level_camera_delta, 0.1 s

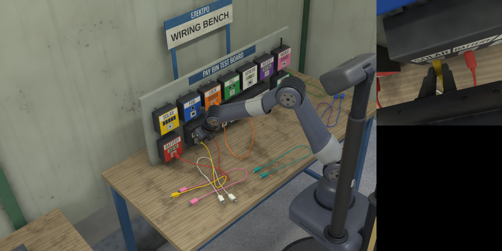R -43 1179 1509, -32 87 38, 77 0 64, 14. Base. Camera 1242, -5 58 81, 100 8 0

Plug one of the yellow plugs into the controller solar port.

R500500500501500501517 B500500500
